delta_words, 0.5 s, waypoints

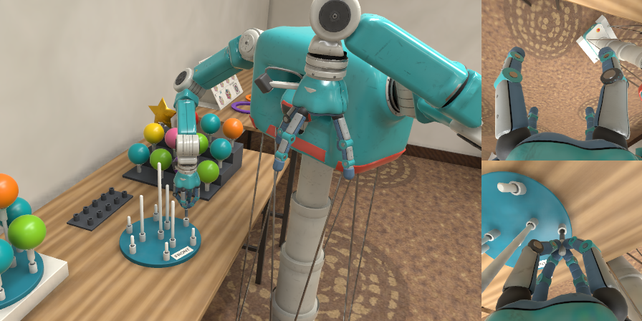R -123 764 1231, 1 100 -1, 98 -1 -21, 4, tips 0 -10 123, 11 0 123, 0 7 122, -6 0 123. L 134 279 624, 0 100 0, -63 0 78, 126, tips 0 73 123, 73 0 123, 0 -73 123, -73 0 123. Base. Camera 1602, 3 43 90, 100 -7 0

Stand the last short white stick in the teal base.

R down 19 close 4t500511494i482497489m502488492r516497490 L right 0 B500500500
